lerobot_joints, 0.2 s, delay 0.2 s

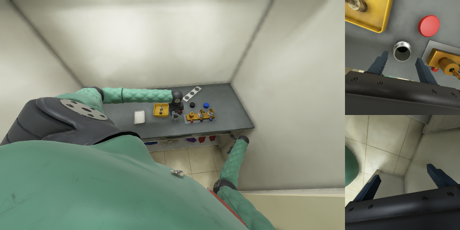R joints 17 -8 15 56 -12 -72 -80, 732 -233 577, 0 0 -100, 95 -30 0, 110. L joints 27 56 -57 113 53 -82 92, 587 326 893, 0 0 -100, 67 -74 0, 66. Torso joints 930. Base. Head 34 55. Camera 122 45 1677, 47 31 -83, 56 -83 0
{"right_j1.pos": 17.4, "right_j2.pos": -7.8, "right_j3.pos": 14.5, "right_j4.pos": 56.5, "right_j5.pos": -12.1, "right_j6.pos": -71.6, "right_j7.pos": -80.4, "right_grip.pos": 100, "left_j1.pos": 27.4, "left_j2.pos": 56.4, "left_j3.pos": -56.6, "left_j4.pos": 113.1, "left_j5.pos": 52.7, "left_j6.pos": -81.8, "left_j7.pos": 91.5, "left_grip.pos": 60, "t1.pos": 929.9, "forward.pos": 0.0, "left.pos": 0.0, "turn_left.pos": 0.0, "pan.pos": 33.9, "tilt.pos": 55.4}

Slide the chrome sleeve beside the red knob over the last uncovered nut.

{"right_j1.pos": 17.5, "right_j2.pos": -7.8, "right_j3.pos": 14.5, "right_j4.pos": 56.4, "right_j5.pos": -12.1, "right_j6.pos": -71.6, "right_j7.pos": -80.4, "right_grip.pos": 100, "left_j1.pos": 25.5, "left_j2.pos": 54.5, "left_j3.pos": -57.6, "left_j4.pos": 109.3, "left_j5.pos": 50.2, "left_j6.pos": -78.9, "left_j7.pos": 90.4, "left_grip.pos": 60, "t1.pos": 930.1, "forward.pos": 0.0, "left.pos": 0.0, "turn_left.pos": 0.0, "pan.pos": 33.8, "tilt.pos": 55.4}
